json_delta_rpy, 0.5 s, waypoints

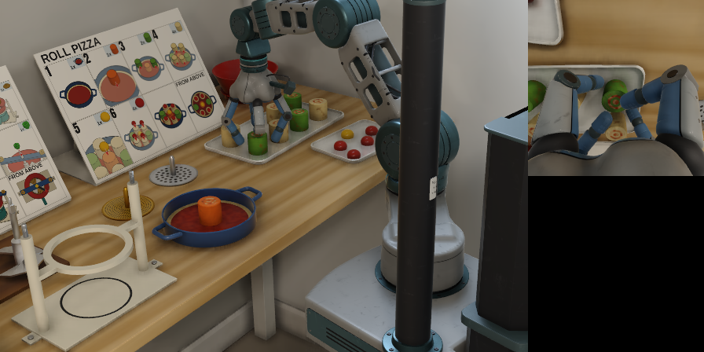R 638 -125 42, 0 0 -100, 57 82 0, 59, tips 0 -39 157, 21 0 125, 0 39 157, -21 0 125. Camera -734 979 812, 70 -57 -44, -65 -76 -5

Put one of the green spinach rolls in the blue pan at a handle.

{"arm": {"position": {"x": 0.4, "y": 0.2, "z": -0.5}, "grip": 0.13, "thumb": {"thumb_x": 0.0, "thumb_y": 20.4, "thumb_z": -2.5}, "index": {"index_x": 0.1, "index_y": 0.0, "index_z": -0.1}, "middle": {"middle_x": 0.0, "middle_y": -26.3, "middle_z": -5.0}, "ring": {"ring_x": -0.1, "ring_y": 0.0, "ring_z": -0.1}}}
